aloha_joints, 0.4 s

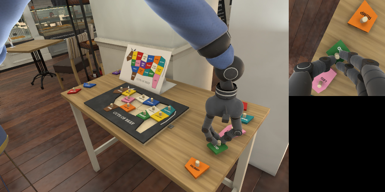R joints 26 134 -93 96 -29 33 6, 3 -1011 56, 0 0 -100, 43 90 0, 2, tips 0 -13 176, 15 14 179, -15 8 177. Torso joints 564. Base. Camera -459 -751 529, 87 -2 -49, -8 -99 -10
[0.455, 2.341, -1.630, 1.677, -0.502, 0.573, 0.109, 0.01, 0.000, -0.013, 0.176, 0.015, 0.014, 0.179, -0.015, 0.008, 0.177, 0.564, 0.000, 0.000, 0.000]

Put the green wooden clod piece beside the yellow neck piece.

[0.445, 2.356, -1.617, 1.677, -0.509, 0.591, 0.106, 0.00, 0.000, -0.011, 0.175, 0.015, 0.009, 0.177, -0.015, 0.008, 0.177, 0.564, 0.000, 0.000, 0.000]
